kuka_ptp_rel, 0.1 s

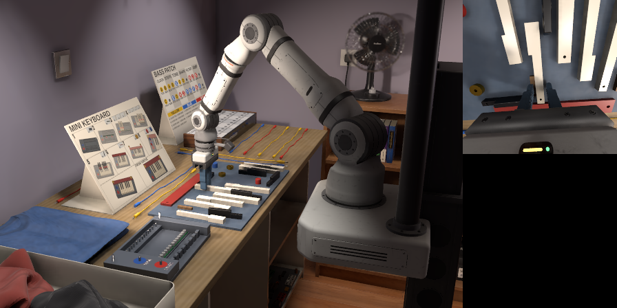R joints 26 49 99 0 32 -24, 564 -241 29, 1 0 -100, 3 100 0, 25. Torso joints 518. Base. Camera -66 1389 718, 30 -90 -32, -95 -32 0

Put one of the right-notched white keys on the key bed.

GRIP(0.4)
